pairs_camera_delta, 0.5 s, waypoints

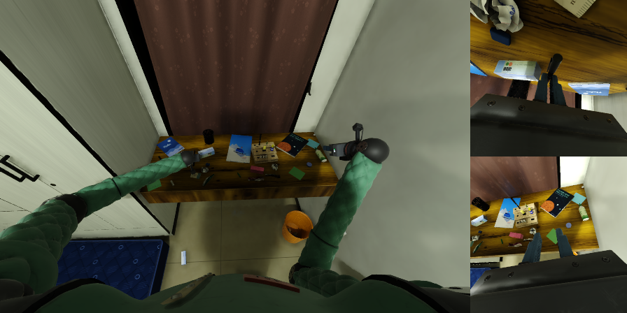R 429 -40 765, -11 -11 99, 99 -11 10, 29. L -276 7 1127, -4 -3 100, -100 4 -4, 7. Base. Camera 912, 0 -65 -76

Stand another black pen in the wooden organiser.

R: position x=+0 y=+0 z=+0 rotation rx=+0.0 ry=-0.1 rz=+0.0 | L: position x=+32 y=-65 z=-30 rotation rx=-1.6 ry=+3.9 rz=-9.9 grip=-7 | base forward=+0 left=+0 turn_left=+0.0
